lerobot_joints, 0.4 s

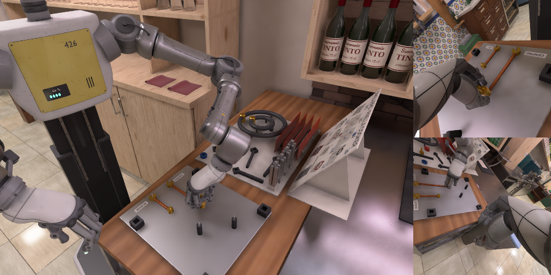R joints 47 65 -49 130 64 -61 23, 564 -175 221, 0 0 -100, 64 77 0, 38, tips 14 24 134, 25 78 135, 6 78 135, -11 78 131. L joints 47 51 -60 102 98 -64 -60, 549 167 42, 0 2 -100, 30 95 1, 28, tips 15 -29 134, 26 -73 135, 7 -73 135, -11 -43 71. Torso joints 859. Base. Camera 990 -165 676, -63 52 -58, 66 75 -5
{"right_j1.pos": 47.0, "right_j2.pos": 65.0, "right_j3.pos": -49.2, "right_j4.pos": 129.9, "right_j5.pos": 64.2, "right_j6.pos": -60.9, "right_j7.pos": 22.5, "right_grip.pos": 37, "right_thumb_x.pos": 14.1, "right_thumb_y.pos": 23.6, "right_thumb_z.pos": 134.0, "right_index_x.pos": 24.7, "right_index_y.pos": 78.0, "right_index_z.pos": 135.4, "right_middle_x.pos": 6.3, "right_middle_y.pos": 78.1, "right_middle_z.pos": 135.1, "right_ring_x.pos": -11.2, "right_ring_y.pos": 78.2, "right_ring_z.pos": 131.3, "left_j1.pos": 47.4, "left_j2.pos": 51.4, "left_j3.pos": -59.9, "left_j4.pos": 101.9, "left_j5.pos": 97.5, "left_j6.pos": -64.0, "left_j7.pos": -60.0, "left_grip.pos": 27, "left_thumb_x.pos": 15.0, "left_thumb_y.pos": -29.0, "left_thumb_z.pos": 134.5, "left_index_x.pos": 26.2, "left_index_y.pos": -73.0, "left_index_z.pos": 135.3, "left_middle_x.pos": 6.6, "left_middle_y.pos": -73.2, "left_middle_z.pos": 135.4, "left_ring_x.pos": -10.6, "left_ring_y.pos": -43.2, "left_ring_z.pos": 71.5, "t1.pos": 858.5, "forward.pos": 0.0, "left.pos": 0.0, "turn_left.pos": 0.0}

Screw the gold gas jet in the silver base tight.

{"right_j1.pos": 47.0, "right_j2.pos": 64.9, "right_j3.pos": -49.3, "right_j4.pos": 129.8, "right_j5.pos": 64.2, "right_j6.pos": -60.9, "right_j7.pos": 22.5, "right_grip.pos": 37, "right_thumb_x.pos": 13.9, "right_thumb_y.pos": 23.3, "right_thumb_z.pos": 134.0, "right_index_x.pos": 24.7, "right_index_y.pos": 78.4, "right_index_z.pos": 135.6, "right_middle_x.pos": 6.3, "right_middle_y.pos": 78.4, "right_middle_z.pos": 135.1, "right_ring_x.pos": -11.2, "right_ring_y.pos": 78.2, "right_ring_z.pos": 131.3, "left_j1.pos": 32.3, "left_j2.pos": 54.4, "left_j3.pos": -56.4, "left_j4.pos": 117.9, "left_j5.pos": 50.5, "left_j6.pos": -49.6, "left_j7.pos": 8.2, "left_grip.pos": 27, "left_thumb_x.pos": 14.6, "left_thumb_y.pos": -28.9, "left_thumb_z.pos": 134.5, "left_index_x.pos": 26.4, "left_index_y.pos": -73.8, "left_index_z.pos": 135.3, "left_middle_x.pos": 6.6, "left_middle_y.pos": -73.9, "left_middle_z.pos": 135.4, "left_ring_x.pos": -10.6, "left_ring_y.pos": -43.2, "left_ring_z.pos": 71.6, "t1.pos": 858.4, "forward.pos": 0.0, "left.pos": 0.1, "turn_left.pos": 0.0}
